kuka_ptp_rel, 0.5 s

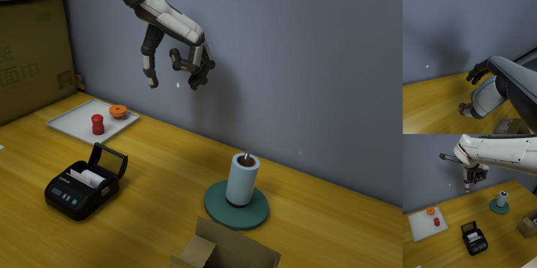R joints -29 22 86 -56 66 57, 690 234 976, 0 0 -100, 88 -48 0, 72, tips 21 20 176, 33 113 178, 9 113 178, -14 57 94, -31 55 85. Torso joints 426. Camera 260 -281 1262, 61 58 -54, 73 -68 10

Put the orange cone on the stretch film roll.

PTP_REL {A1 -9.34, A2 12.39, A3 -15.55, A4 -4.87, A5 12.80, A6 4.69}
GRIP(72.6)
